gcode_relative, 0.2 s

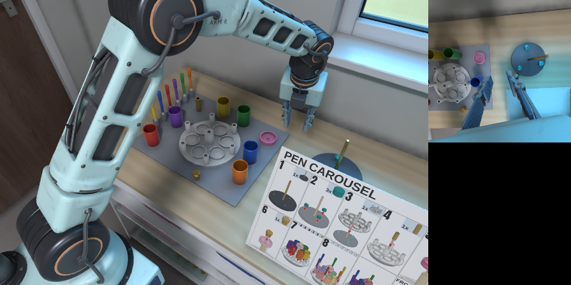R 612 -152 219, 22 3 -97, 20 -98 1, 40. Base. Camera -7 -331 822, 53 40 -74, 57 -82 -4

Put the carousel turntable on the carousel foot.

G91 G1 X-7.8 Y44.0 Z-17.5 A0.0 B-0.7 C1.7 S44.1
